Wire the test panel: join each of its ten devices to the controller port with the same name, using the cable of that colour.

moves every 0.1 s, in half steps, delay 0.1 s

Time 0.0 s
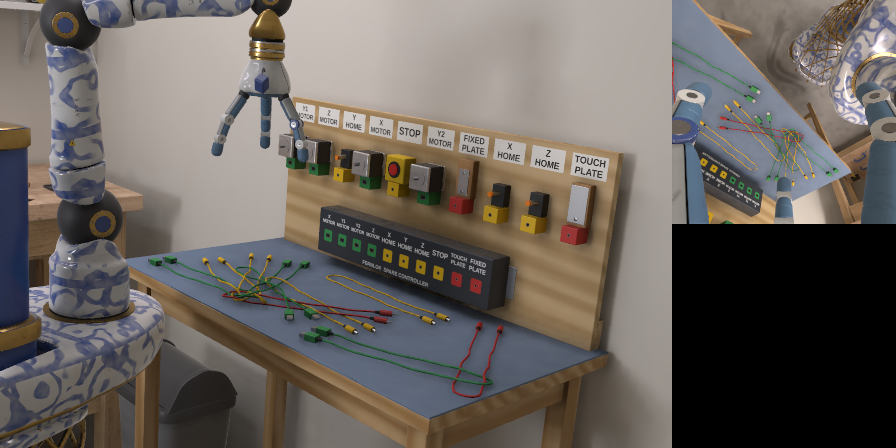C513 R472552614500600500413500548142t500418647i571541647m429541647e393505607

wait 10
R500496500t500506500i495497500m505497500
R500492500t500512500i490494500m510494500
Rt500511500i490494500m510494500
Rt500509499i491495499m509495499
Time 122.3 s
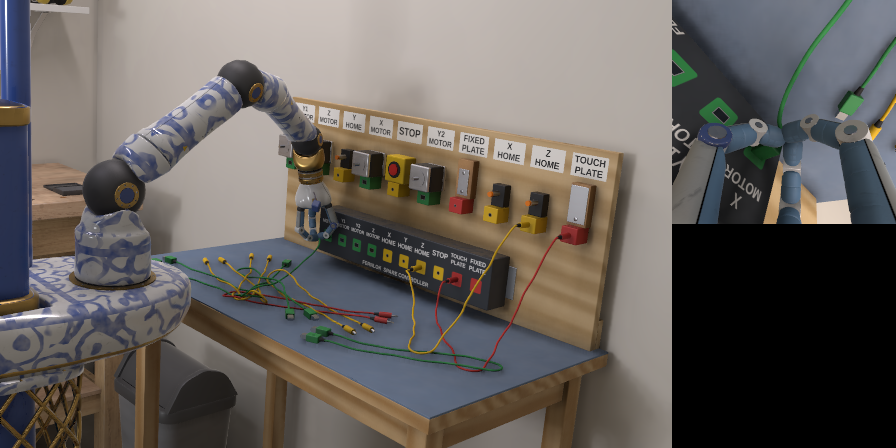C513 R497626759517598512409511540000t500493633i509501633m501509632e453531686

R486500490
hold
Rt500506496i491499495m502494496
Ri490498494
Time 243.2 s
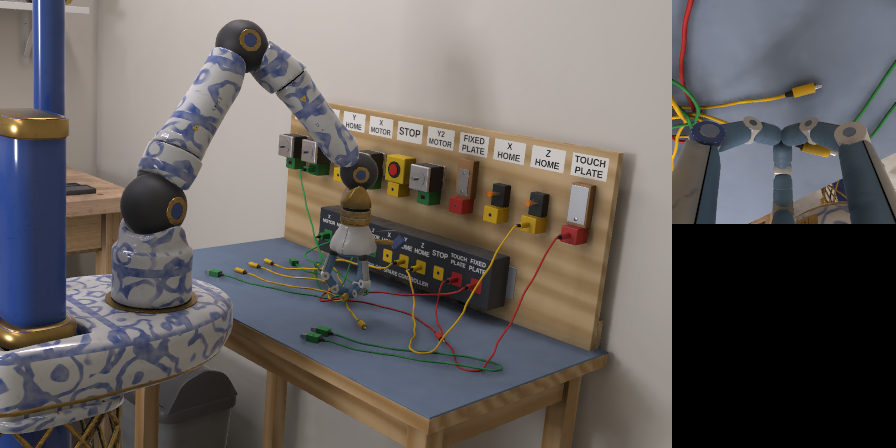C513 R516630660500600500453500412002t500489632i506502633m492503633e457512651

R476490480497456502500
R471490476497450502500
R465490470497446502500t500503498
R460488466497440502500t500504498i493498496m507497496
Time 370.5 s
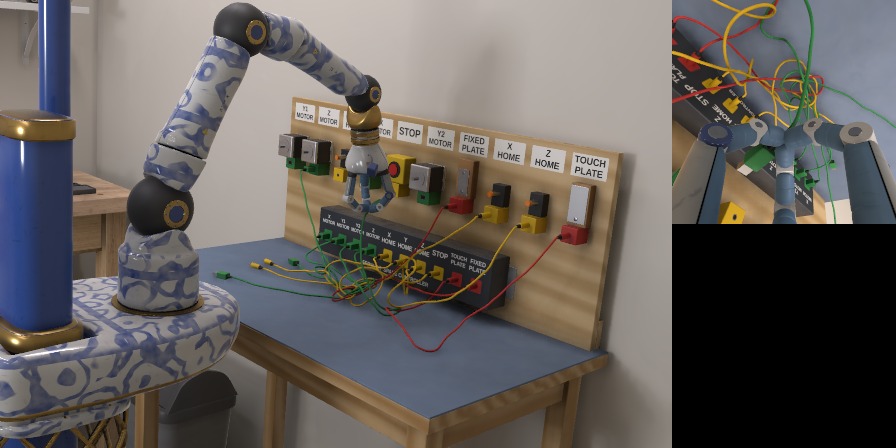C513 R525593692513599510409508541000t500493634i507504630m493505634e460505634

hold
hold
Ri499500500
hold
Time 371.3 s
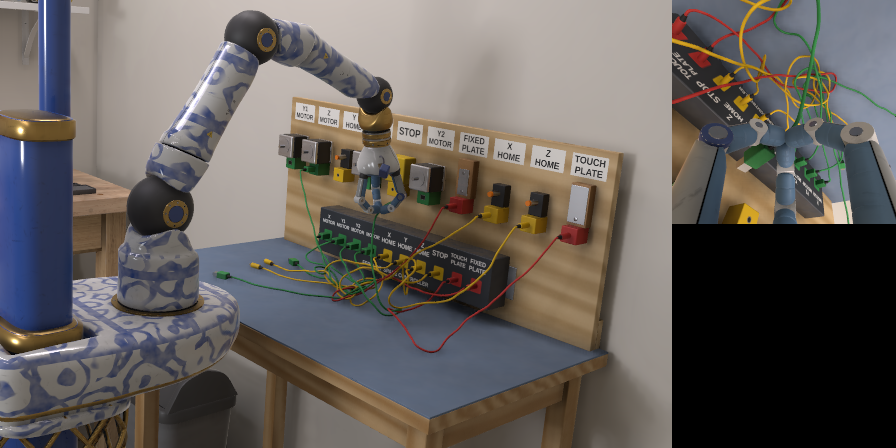C513 R530593695514599510409508541001t500493634i508505630m493506634e464508637

hold
hold
hold
R512500512
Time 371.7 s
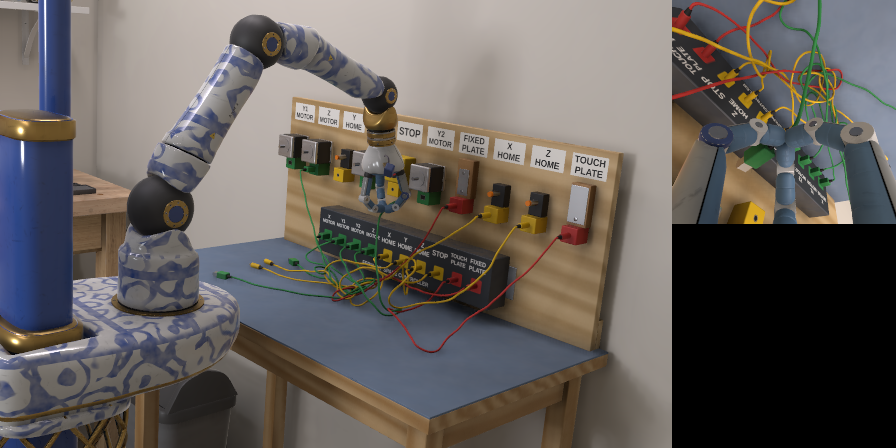C513 R532593696514599510409508541001t500493634i508505630m493506634e465509639

R525498525501498502500
R535498535508496505500
R540498534512496509500
R535498526516494511500i499499499
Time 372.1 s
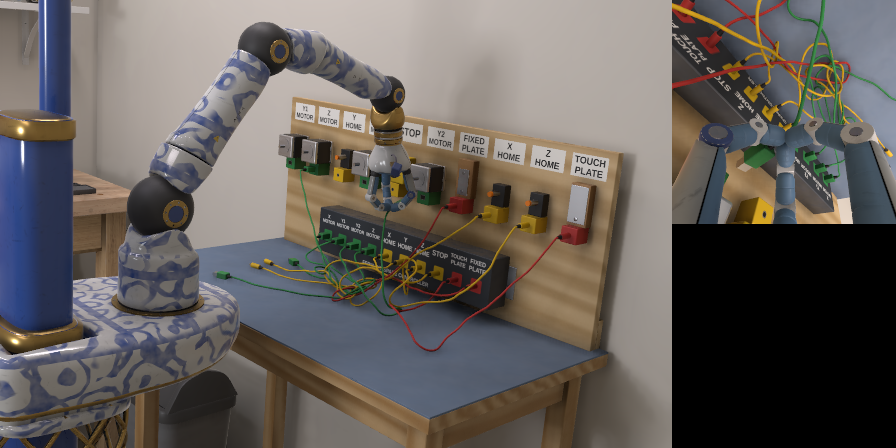C513 R537593701512599512408506540001t500493634i508505630m493506634e470513641

R524500520515494509500t500506496i498498499m508493494
R514498510510498505500t500507495i497498498m509493493
Rt500505497i499499500m507494495
hold
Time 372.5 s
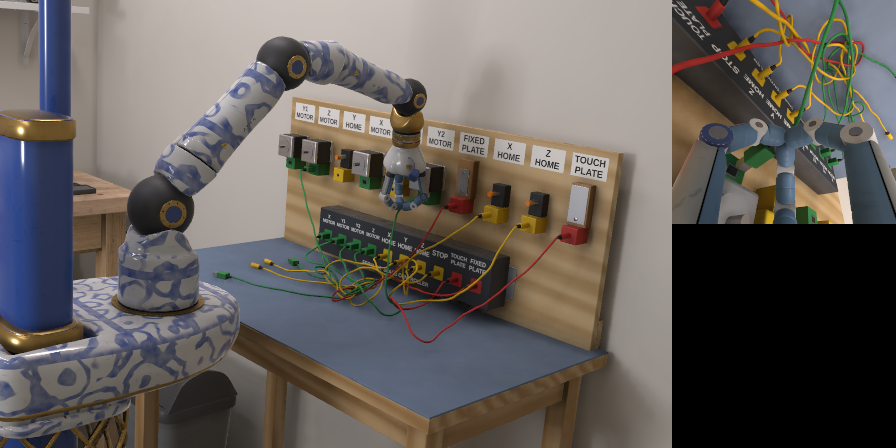C513 R542592706505598521407497537000t500493634i508505630m494506634e477518642

hold
hold
R504500502
R505500504
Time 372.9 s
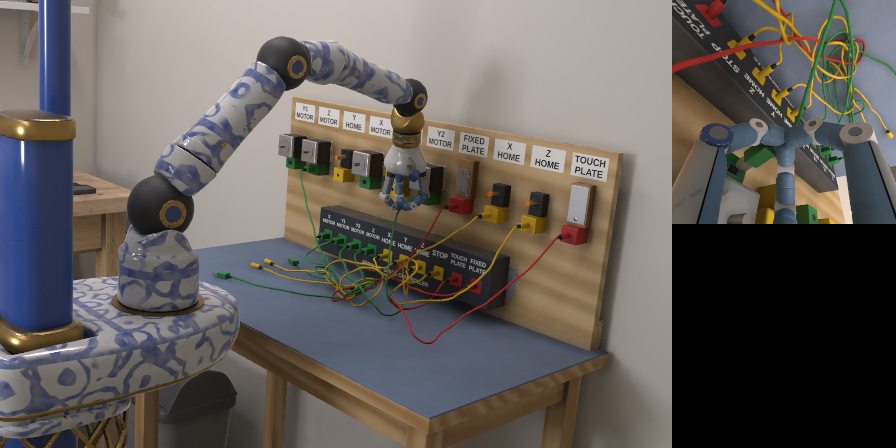C513 R542592706505597522407496537000t500493634i508505631m494506635e477518642

R508500505t500506496
R508498505
R506500506
R502502508i499499499
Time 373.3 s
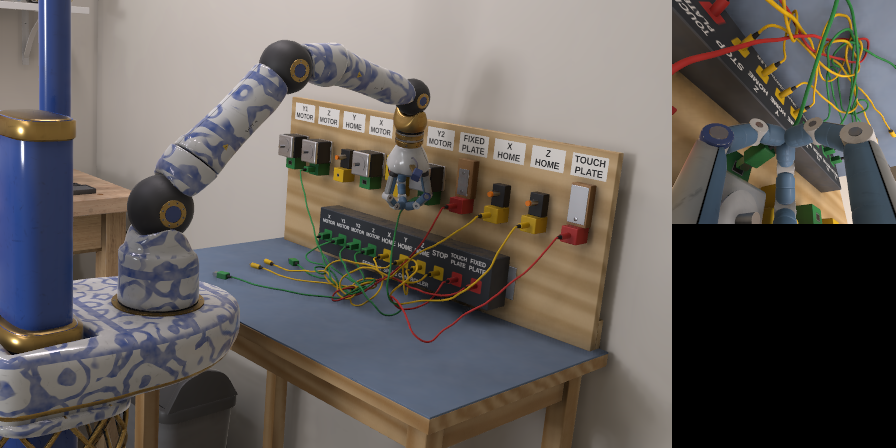C513 R544592707505597522407496537000t500493634i508505631m494506635e478519643

R501500506
R502500503
R502500503
R503500505
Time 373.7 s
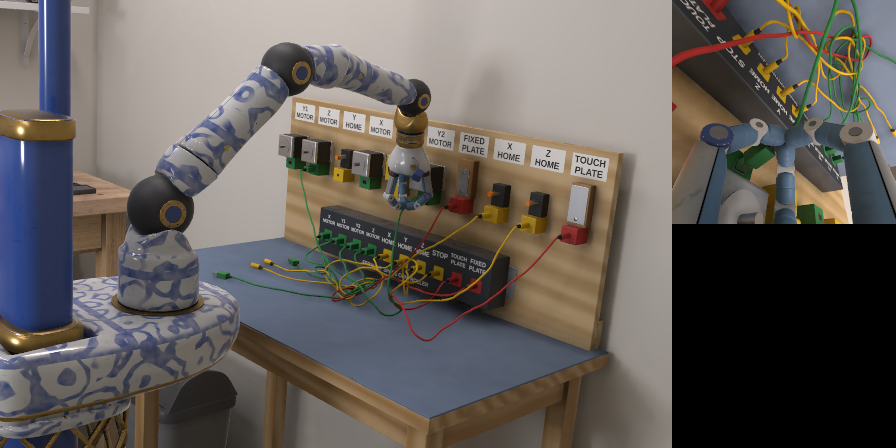C513 R544593708505597522407496537000t500493634i508505631m494506635e479520643

R502494503500504493500i498499499m508493494
R503488501499508484500t500506495i497498498m509493493
R501482502499508479500t500507494i496498497m510492492
R502482503499510479500t500508494i496497497m511491491
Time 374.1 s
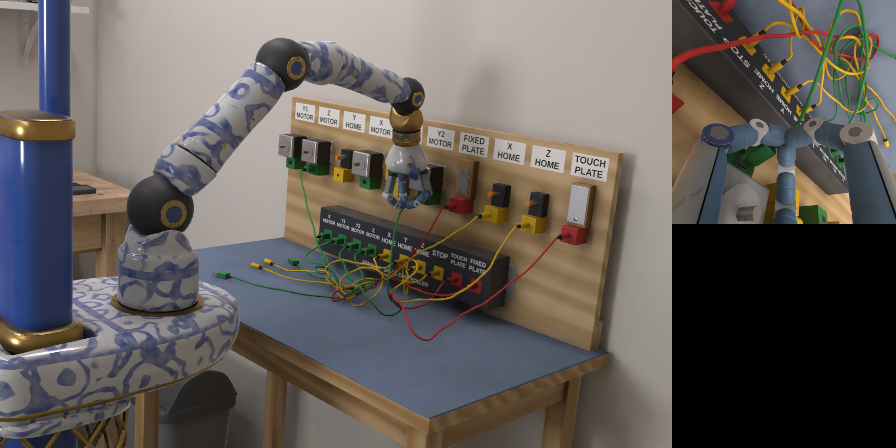C513 R545591708512597521409503540000t500494634i508505631m494506635e477518643

R504484502498510478500i495497496m511491490
R505486504499510479500t500509494i494496496m512490490
R505490504
R505494504500502496500
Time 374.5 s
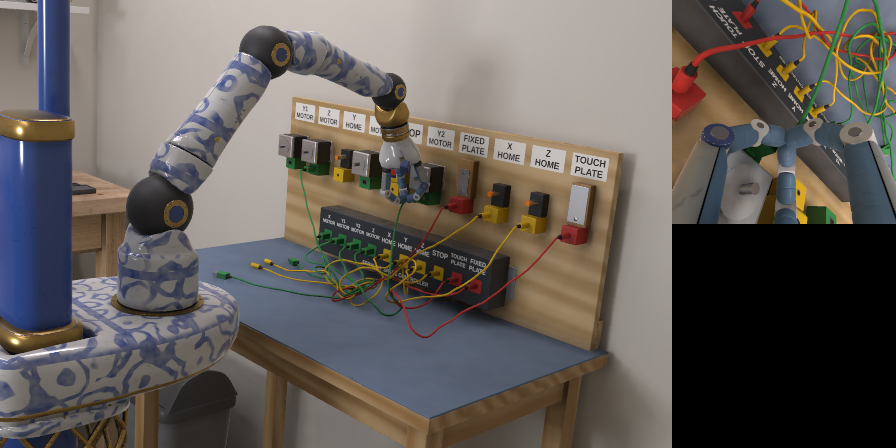C513 R545589708526595519412515546000t500494634i508505631m494507635e469513643

Rt500509493
hold
Ri494496495
hold
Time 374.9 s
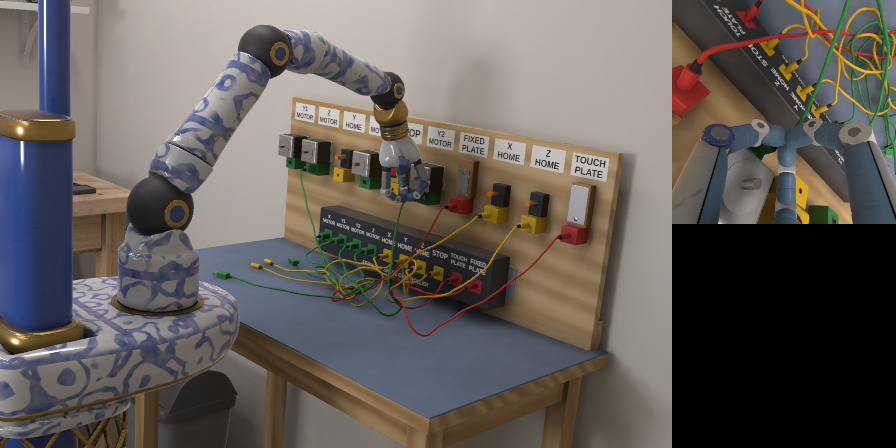C513 R545588708528594519413516547000t500495634i507505631m494507635e469513644

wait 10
R507500503502488499500t500515488i487492488m520486481
R510500505502476499500t500522479i478487477m528481467
R514500508500480500500t500525474i475485469m531479458
R514502510i475484469
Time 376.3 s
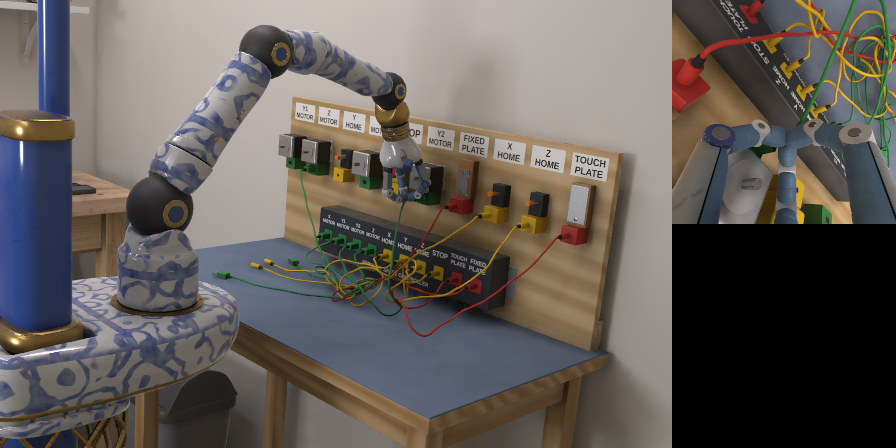C513 R546588709527594521409517539000t500496634i507505631m495507635e470513643

R514502515
R518502517i474483469
R523506519
R523508521
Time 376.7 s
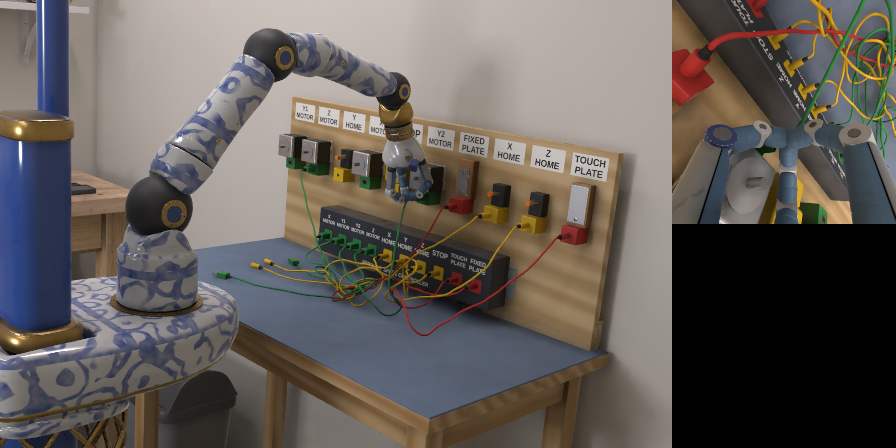C513 R547588709525594522408516536000t500497633i507506631m495508634e472515643

R522506529
R524504532m531477460
R527500533
R532496532
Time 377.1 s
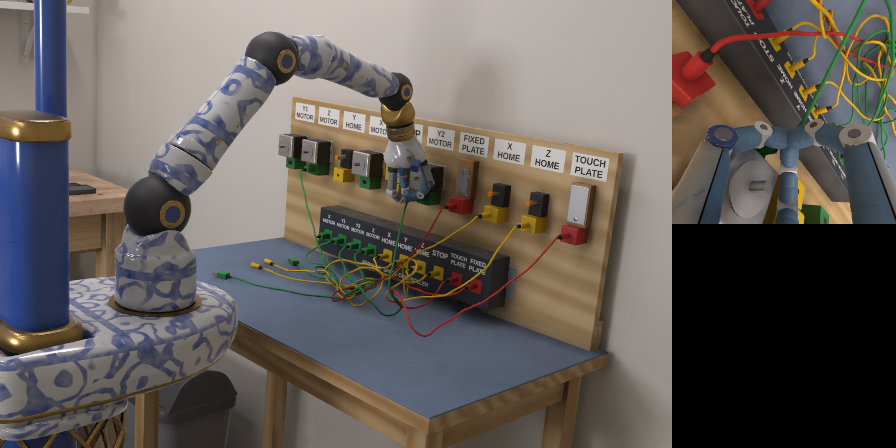C513 R547588709525594521408516536000t500498633i507507631m495509634e473516644

R534498533
R508508509498500501500 B500500500
hold
Rt500523475i474482467m531476459
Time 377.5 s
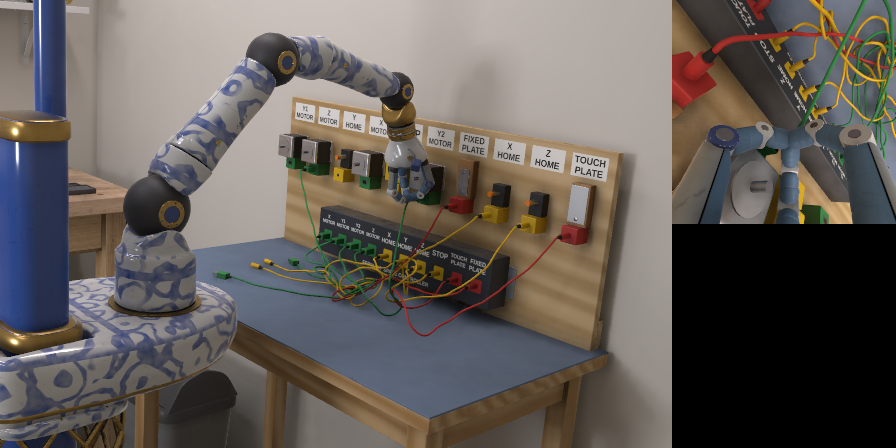C513 R547588709525595521408516535000t500498633i507507632m495509634e473516644

hold
hold
hold
R507504507
hold
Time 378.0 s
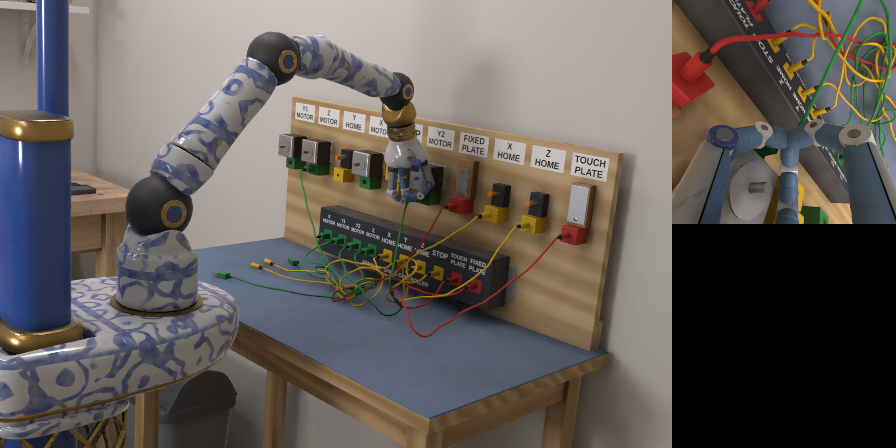C513 R547588709524595520408516535000t500498633i507507632m495509634e473516644

R505504504
R504504502
R501502502
hold
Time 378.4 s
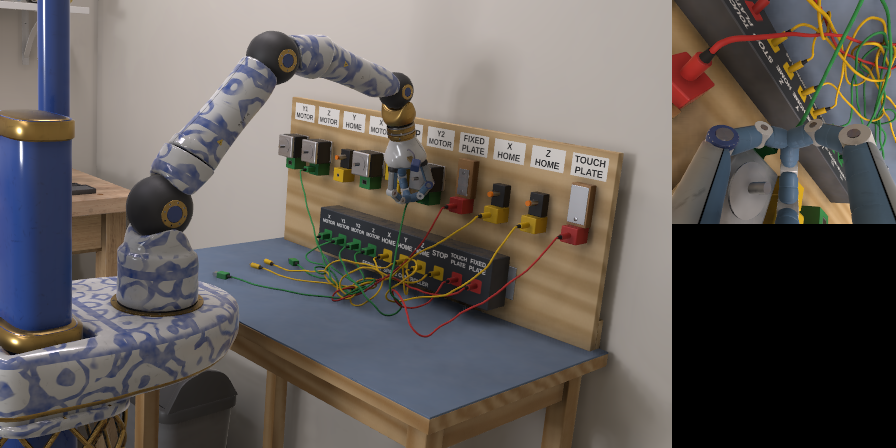C513 R547588709524595520408516535000t500498634i507506632m495509634e473515644

R500502500t500524474m531476458
R494502494
R488502488
R490502487500500500500t500523476i475484470m530477462
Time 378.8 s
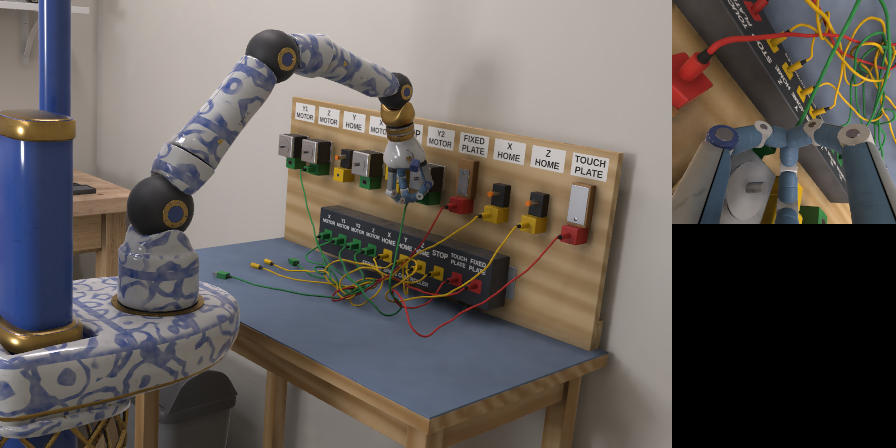C513 R547588709524595521408516535000t500497634i507506632m496508635e472515643

Rt500525472i473483465m531476456
R493500493
Rt500526472
R496500493
R502500499
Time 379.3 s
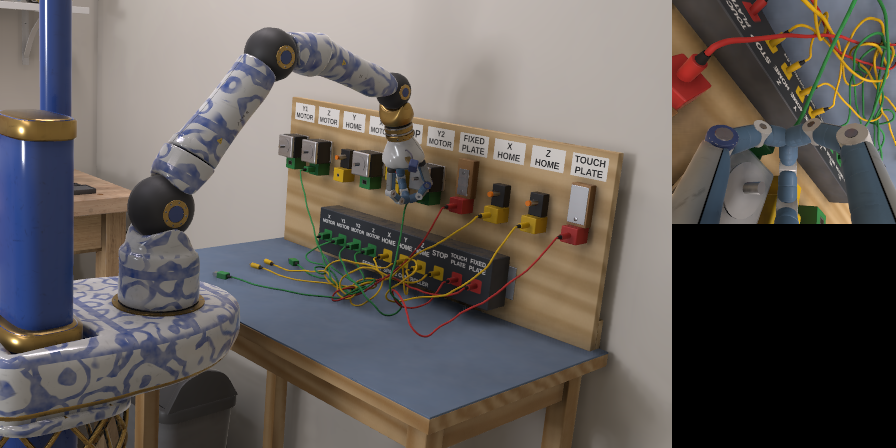C513 R546588708524595521408516536000t500497635i506505633m496507635e471514642

R510502505
R514502510
R515502512
R515502512
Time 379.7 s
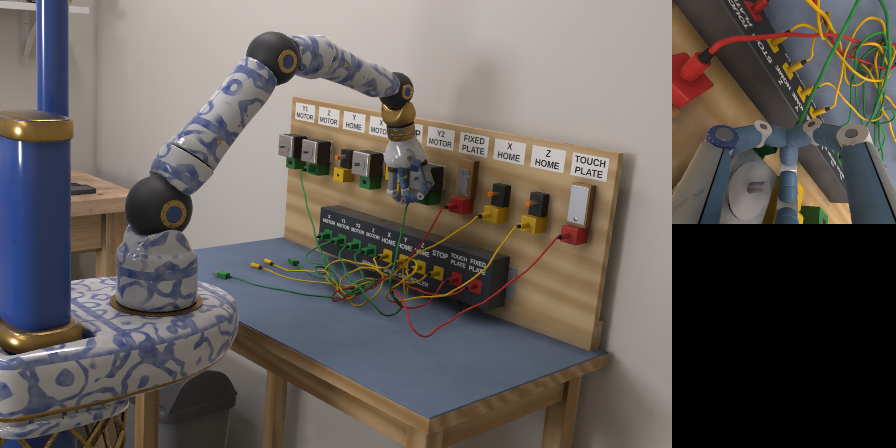C513 R547588709524595520408516535000t500497635i506505633m496508635e473516644

R514502510
R505504504
R498504497
R498504497
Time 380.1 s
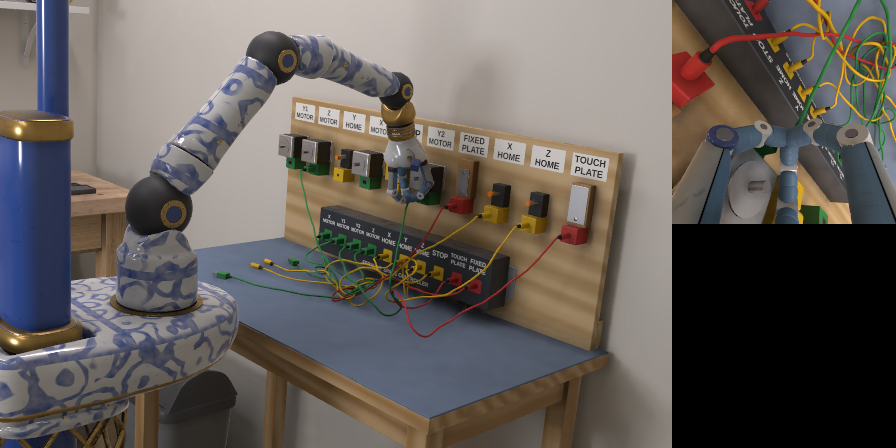C513 R547588709524595521408516535000t500497635i506505633m496508635e473516644

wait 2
Ri473483465m531478458
R501502497t500518480i479486475m525482469
Rt500501493i494495491m508492488
Rt500488499i506502499m493501497
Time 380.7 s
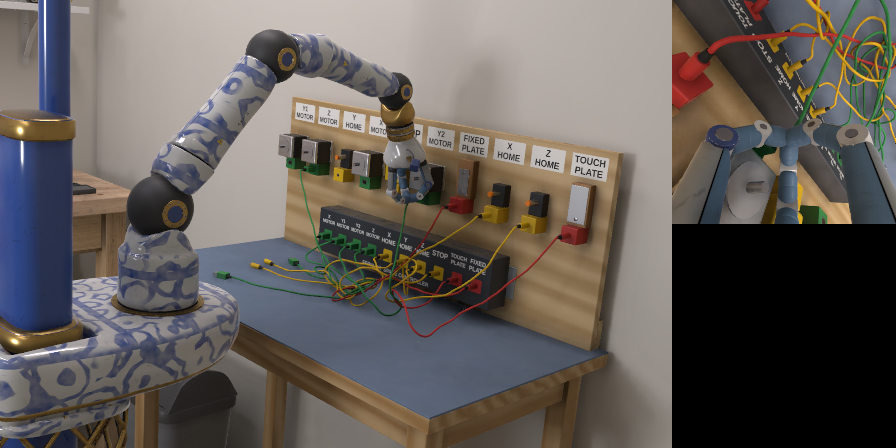C513 R547588709524595521408516535000t500496635i506505633m496508635e472515643

Rt500487499i508504500m490502498
Rt500487500i510506503m488503500
Rt500495500i509505503m491501501
Ri507504502
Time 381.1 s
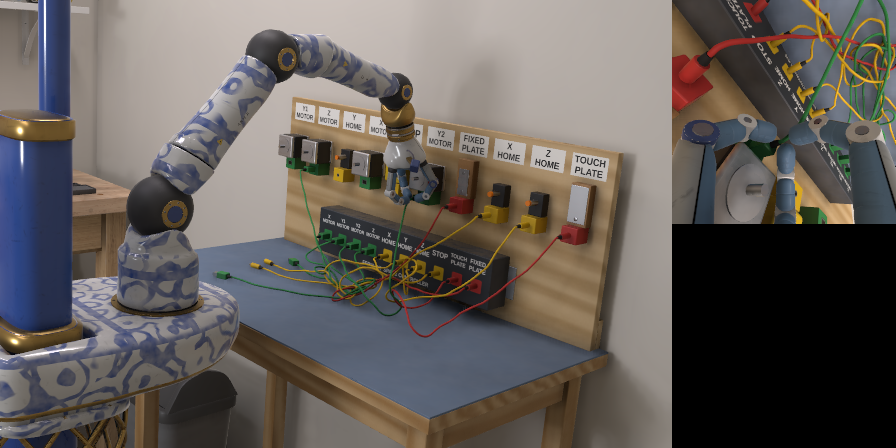C513 R547589708524595520408516535017t500482633i513508632m487509632e472515643

Rt500502500m497499501
Ri500500501m498499501
Ri497498500
hold
Ri497498499m498498501
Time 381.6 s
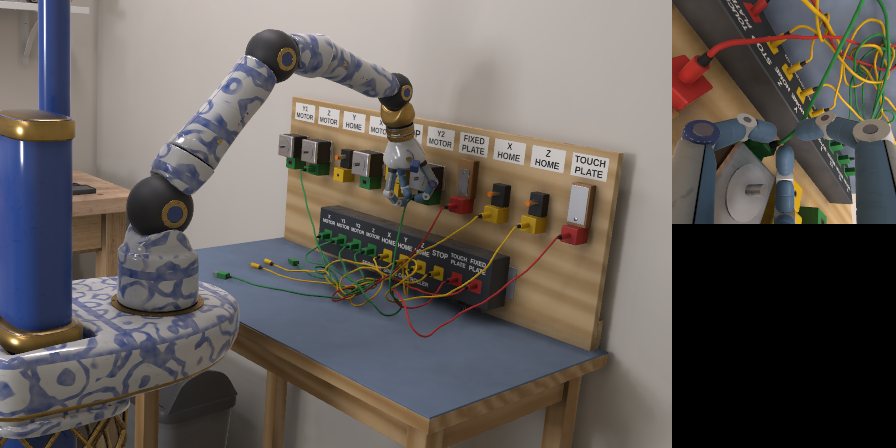C513 R547589708524595520408516535020t500484633i517510634m486509632e472515643

Ri497498499
Ri497498498
Ri497499498
R501500502i496499498
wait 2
Ri496498498
R496496498
R489488490i496498497
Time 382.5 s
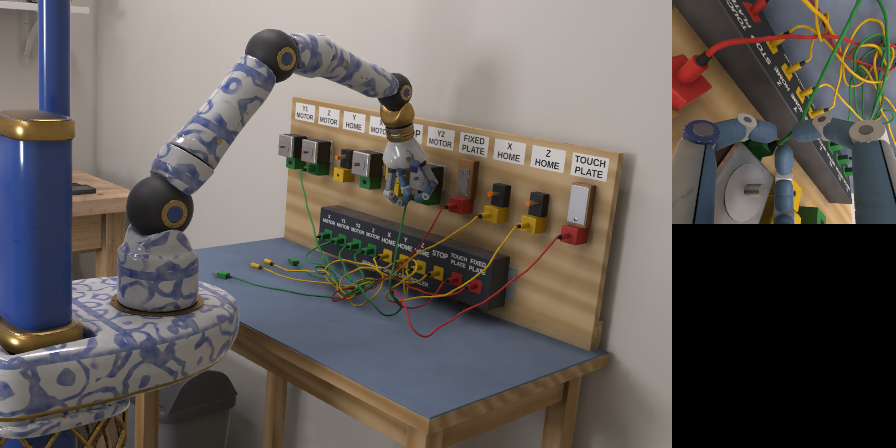C513 R546589708524595521408516535018t500484633i515509633m485508633e472515643

R477480479
R466476467i501500500m501501500
R452476457499502503500i502501502
R441478447498508504500
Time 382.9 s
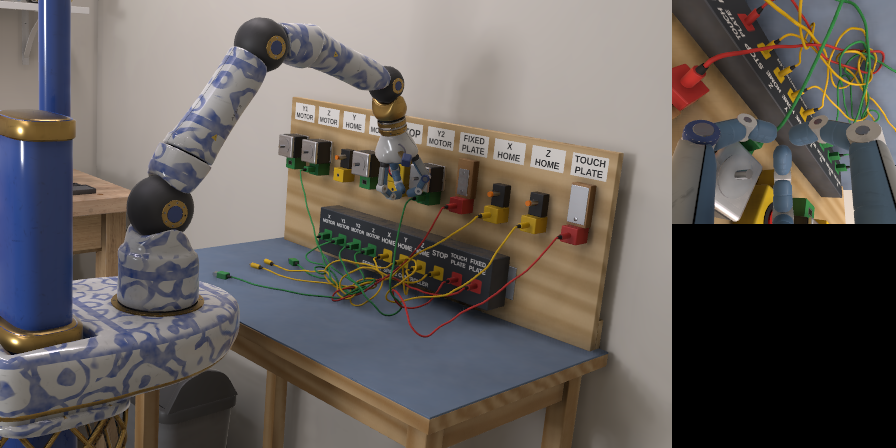C513 R541585703524595521408516536016t500484633i512507631m485508633e467510639

R429486445494516509500
R418498452490528514500
R416512470487536520500
R416522493487542525500
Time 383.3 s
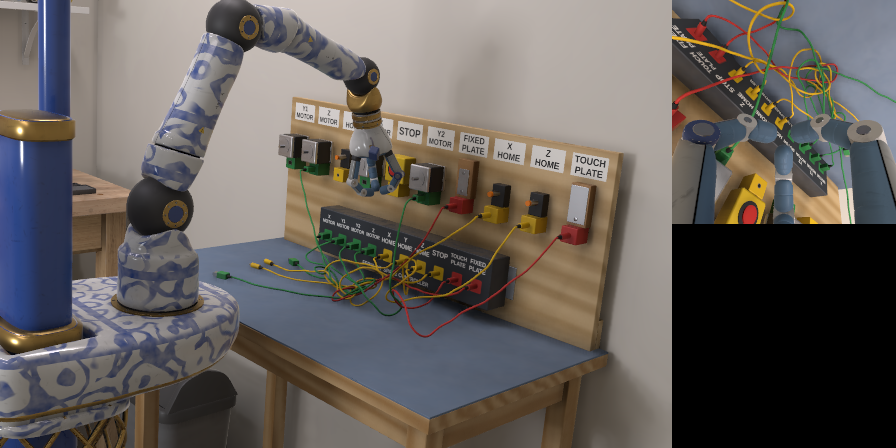C513 R525583692520597513413512549017t500484633i514508633m485508633e456502631

R424528510488544526500
R439530519490540525500
R453526519492532521500
R467520516494520513500
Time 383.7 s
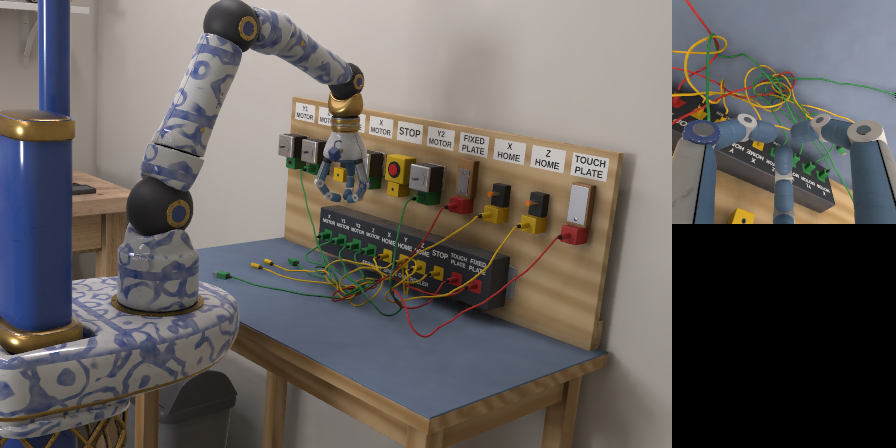C513 R509589694505600502431502572017t500484633i514508633m485508633e454503634

R477512509498510508500
R490504504
hold
R500500500500500500500
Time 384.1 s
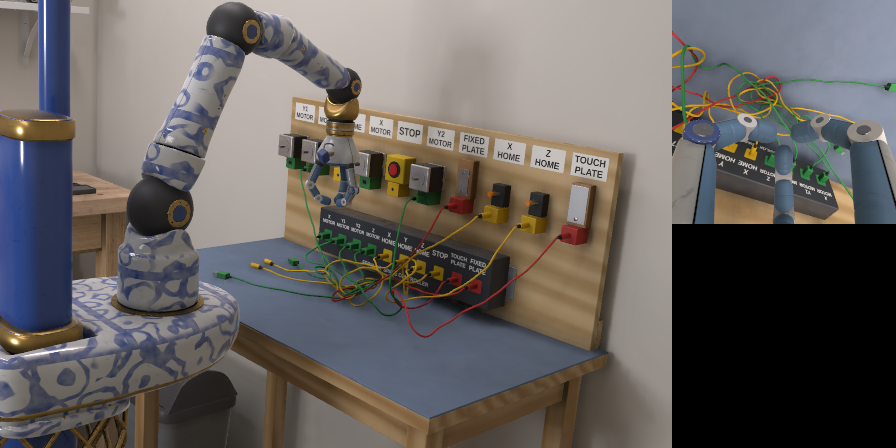C513 R505591696500600500436500577017t500484633i514508633m485508633e455504637

hold
hold
B500502500
B500508500
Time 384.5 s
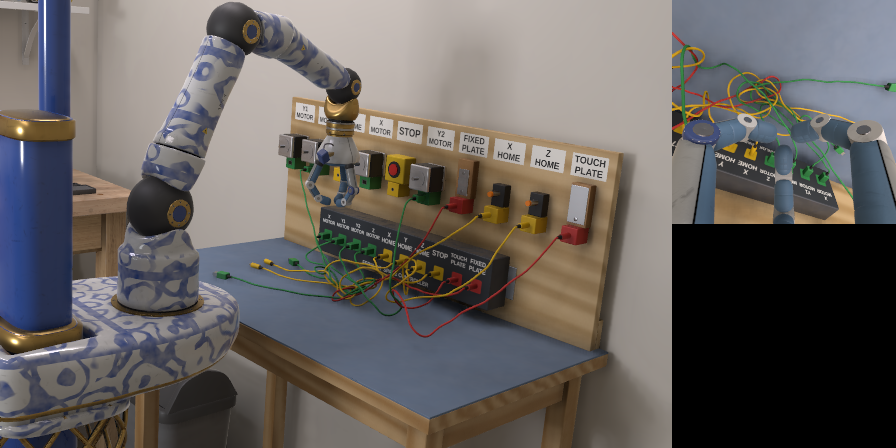C513 R505591696500600500436500577017t500484633i514508633m485508633e455504637

B500518500
B500527500
B500534500
B500541500
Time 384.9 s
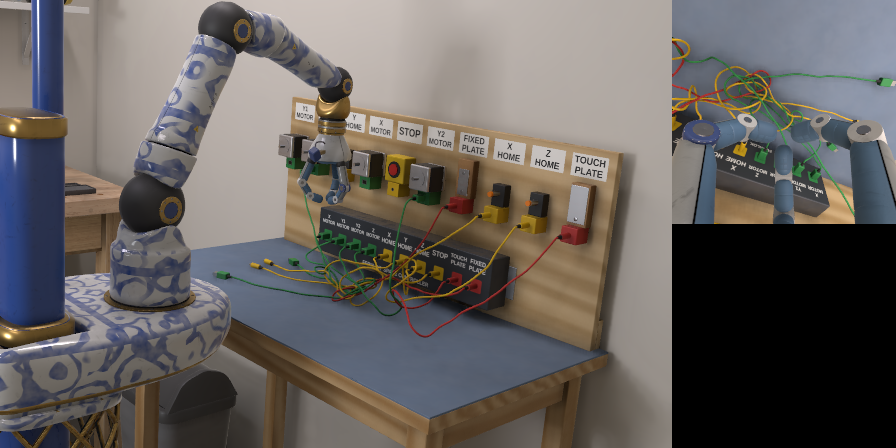C513 R500591702500600500436500577017t500484633i514508633m485508633e451504642

B500545499
B500548499
B500549500
B499548500
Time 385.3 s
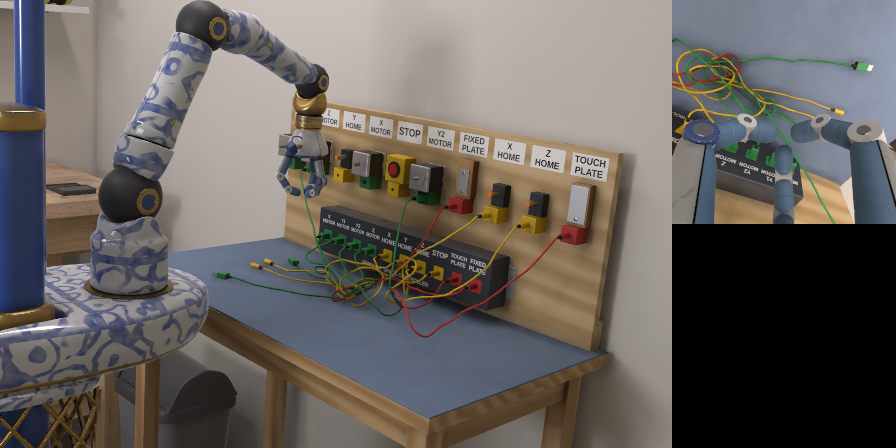C513 R487591716500600500436500577017t500484633i514508633m485508633e438504655

B499545500
B500539500
B500533500
B500525500
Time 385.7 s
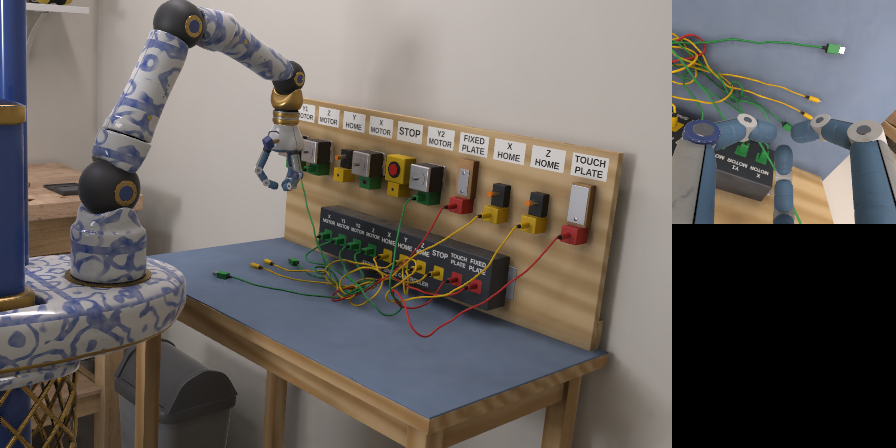C513 R474591730500600500436500577017t500484633i514508633m485508633e425504670

B500517500
hold
hold
hold
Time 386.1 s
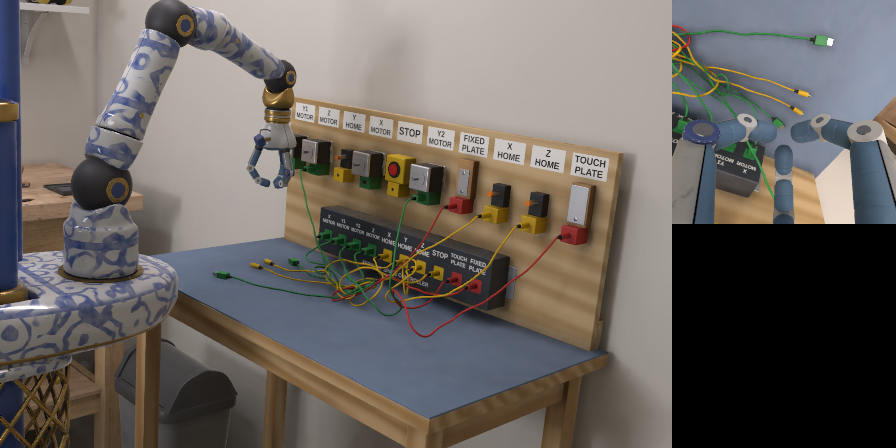C513 R470591735500600500436500577017t500484633i514508633m485508633e420504675

hold
hold
R502510503
R506522506
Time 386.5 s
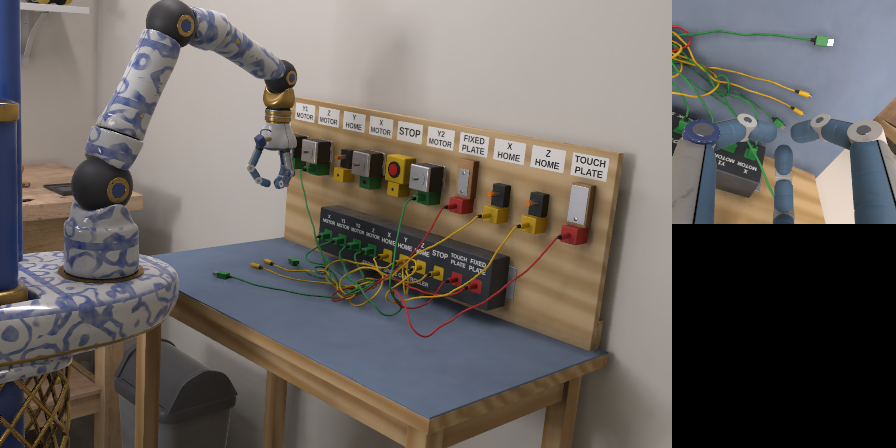C513 R470591734500600500436500577017t500484633i514508633m485508633e420504675

R509534511500502500500
R510540513
R513548513500502500500
R515556517
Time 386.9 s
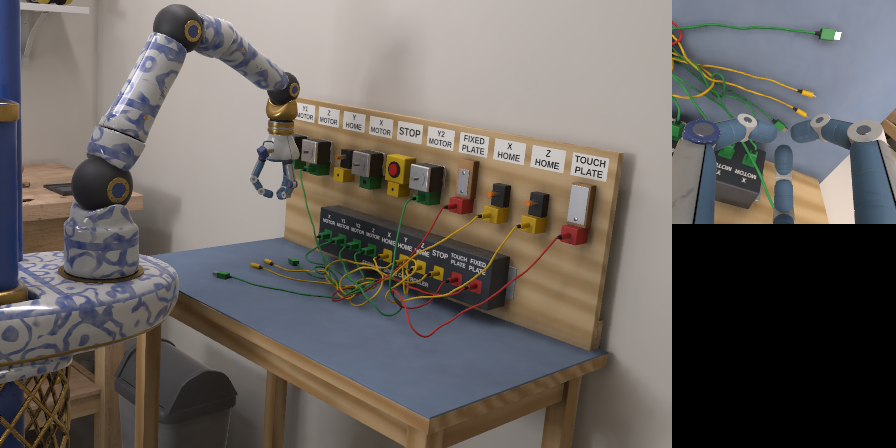C513 R472598736500600500437500577017t500484633i514508633m485508633e423507678

R516560518500502500500
R516562518
R516562518502502499500
R516560518
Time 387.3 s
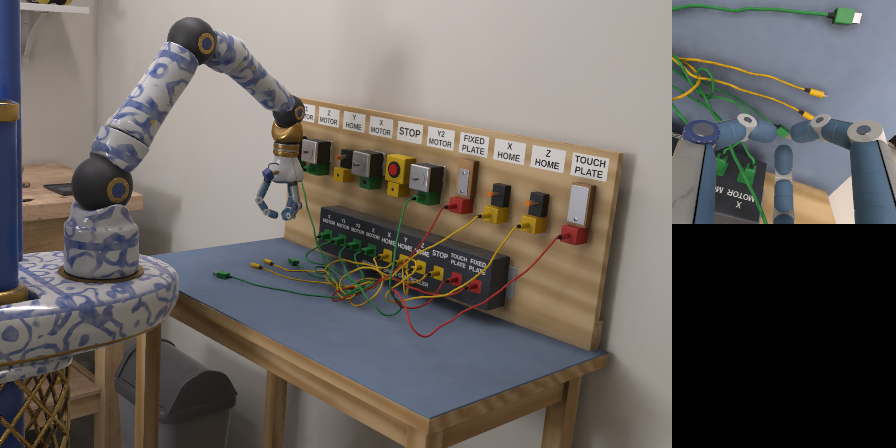C513 R475611740500600500437500578017t500484633i514508633m485508633e428512685

R514562519500502500500
R513562518
R515562517501502497500
R513562513501502497500
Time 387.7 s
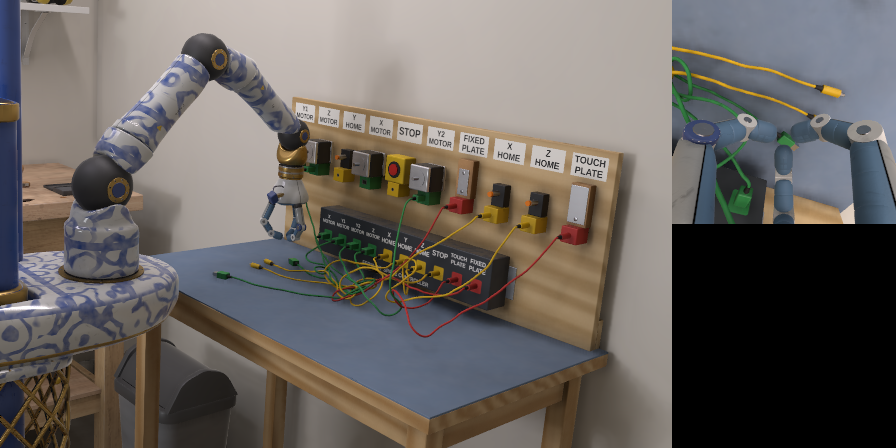C513 R479626745499600499439500579017t500484633i514508633m485508633e434520691

R509562511500502500500
R509558511500502500500
R522538520502502499500
R531518528
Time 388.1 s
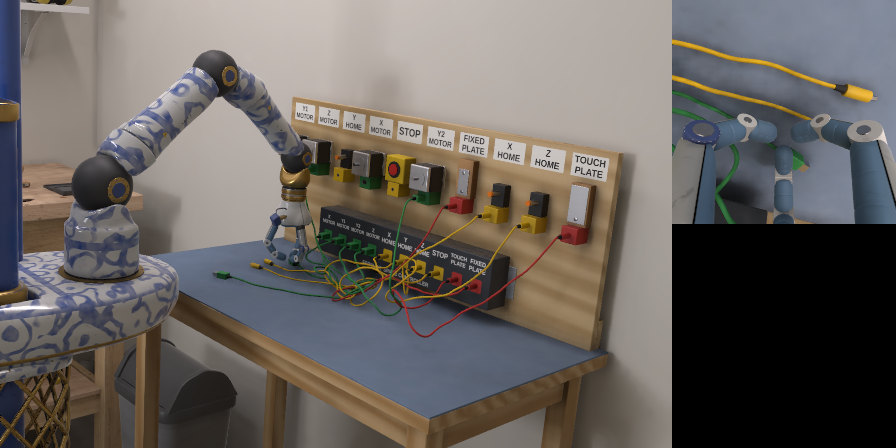C513 R482639748500600499440501580017t500484633i514508633m485508633e439528697

R528516527
R522522520
R511520510
R504518502
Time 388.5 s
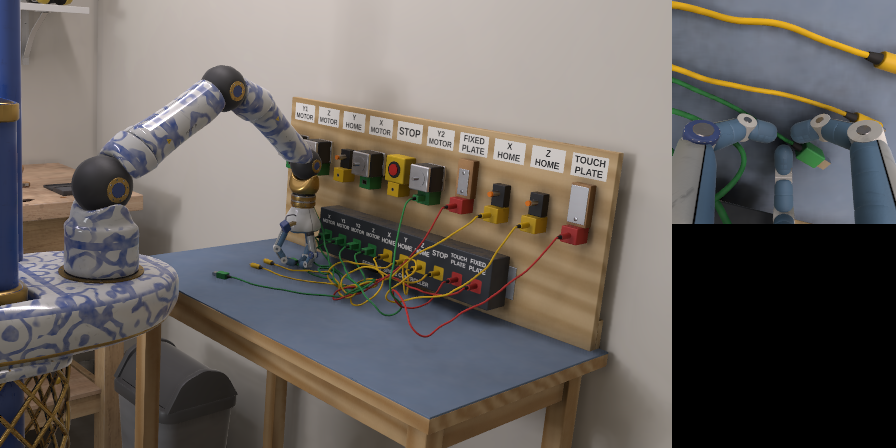C513 R487643753500600499440500580016t500484633i514508633m485508633e443535701

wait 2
Rt500498503
hold
Rt500500503i497498500m503499500
Rt500503502i496497500m505498500
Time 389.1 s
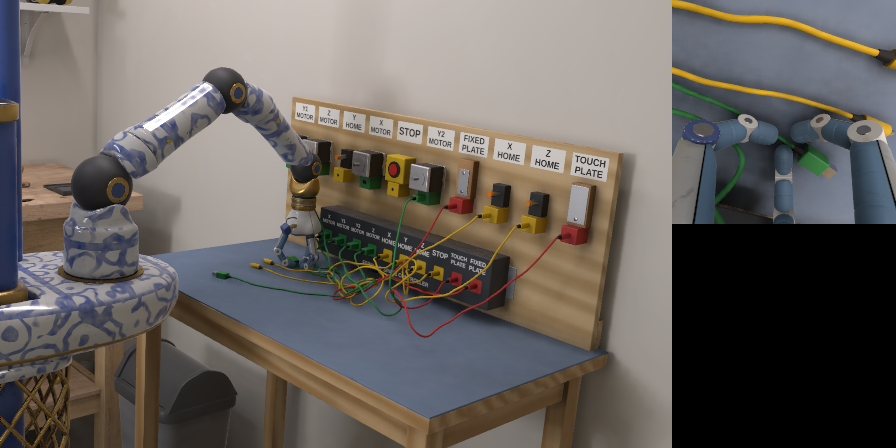C513 R487644752501600500440501580016t500485631i514508633m485508633e443536701

Rt500498502i495497500
Ri495497500m505497500
Ri495498499m505497499
Ri495497500m505497500
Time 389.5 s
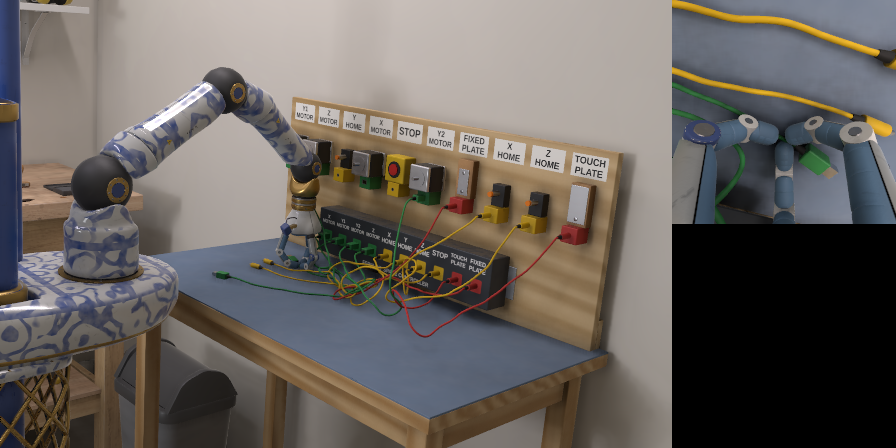C513 R487644752501600500440501580008t500485631i508505633m490506633e443536701

Ri495497500m505497500
Rm505497499
R500508500i498499498m502499498
Rt500503499i494497495m506497495
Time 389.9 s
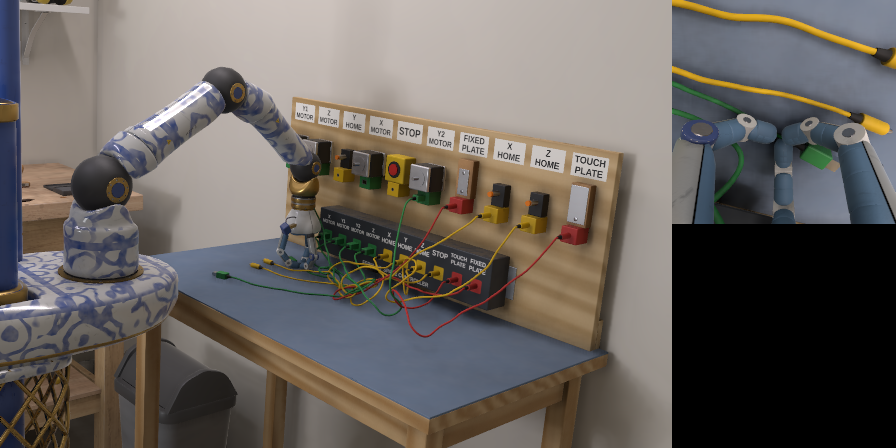C513 R487643753501600500440500580006t500484632i506503634m492504634e443536701

Rt500506498i491496493m510495493
Rt500507497i489494491m512494491
hold
hold
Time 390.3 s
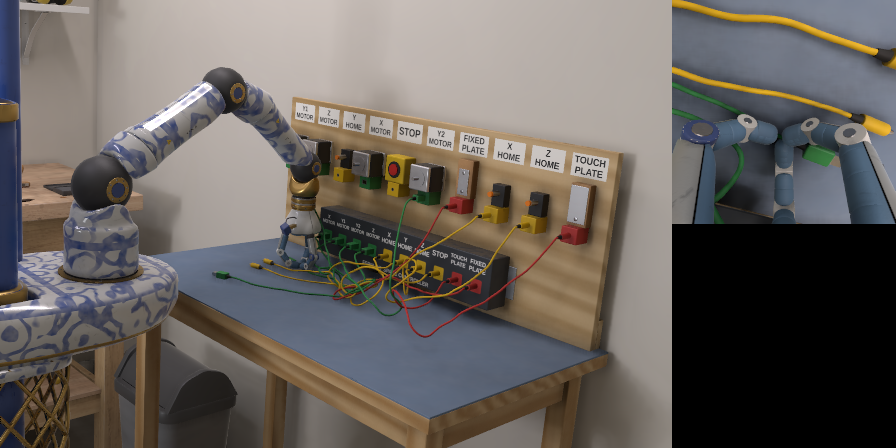C513 R487644753501600500440500580004t500485631i506503633m492504633e443536701

hold
Rt500503499
R500500496
R499494494
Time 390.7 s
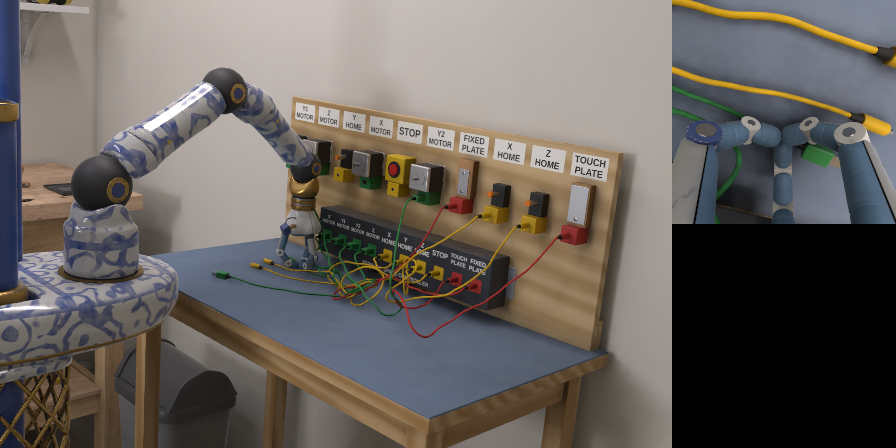C513 R487644753500600500440500580002t500488630i506502633m493503633e443537702

R490488487
R477484479
R465486470
R458490462
